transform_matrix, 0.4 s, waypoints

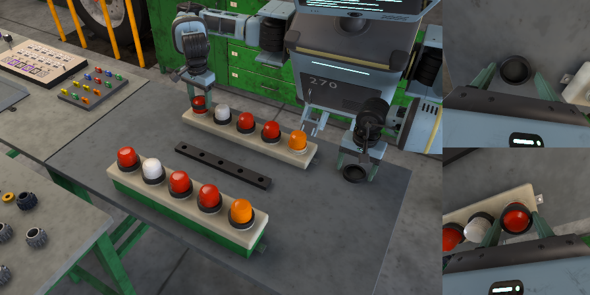R 328 -410 81, 0 0 -100, -18 -98 0, 63. L 363 132 22, 0 0 -100, -7 -100 0, 81. Base. Camera 1153 146 816, -62 -36 -70, -47 88 -4
right matrix: 0.984 -0.179 0.001 0.328 -0.179 -0.984 -0.004 -0.410 0.001 0.004 -1.000 0.081; gripper: 0.063
left matrix: 0.997 -0.071 0.001 0.363 -0.071 -0.997 0.000 0.132 0.001 0.000 -1.000 0.022; gripper: 0.081
base: 0.000 0.000 0.000

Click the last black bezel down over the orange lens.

right matrix: 0.984 -0.179 0.003 0.328 -0.179 -0.984 -0.003 -0.410 0.003 0.002 -1.000 0.059; gripper: 0.053
left matrix: 0.997 -0.071 0.001 0.363 -0.071 -0.997 -0.001 0.133 0.001 0.001 -1.000 0.015; gripper: 0.058
